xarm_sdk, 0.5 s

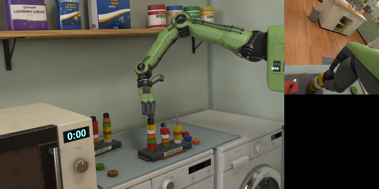R 464 -373 183, 0 0 -100, 43 90 0, 17, tips 15 23 124, 16 67 125, 7 44 70, -10 41 62. Base. Camera 1114 745 508, -47 -86 -17, -87 49 -5
arm.set_servo_cartesian([463.7, -372.8, 182.9, 179.8, 0.0, 154.5])
arm.set_gripper_position(152)
arm.move_thumb(14.8, 23.2, 124.2)
arm.move_index(15.7, 66.9, 125.3)
arm.move_middle(6.6, 43.8, 70.1)
arm.move_ring(-10.3, 41.3, 62.4)
base.move(0.0, 0.0, 0.0)

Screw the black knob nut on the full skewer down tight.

arm.set_servo_cartesian([464.0, -372.9, 182.8, 179.8, 0.0, 154.5])
arm.set_gripper_position(16)
arm.move_thumb(0.8, 35.3, 124.1)
arm.move_index(28.9, 55.6, 124.2)
arm.move_middle(6.5, 43.7, 70.2)
arm.move_ring(-10.3, 41.3, 62.5)
